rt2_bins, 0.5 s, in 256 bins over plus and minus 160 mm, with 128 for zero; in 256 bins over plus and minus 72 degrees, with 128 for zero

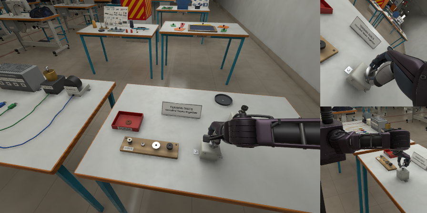R 459 -162 92, 0 0 -100, 100 -1 0, 27, tips 13 19 104, 20 58 105, 5 58 105, -8 34 51, -18 34 46. Base. Camera 134 5 540, 74 7 -67, 9 -100 0

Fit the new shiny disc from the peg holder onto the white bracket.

0 128 128 122 128 128 128 216 128 128 128 128 128 128 128 128 128 128 128 128 128 128 128 128 128 128
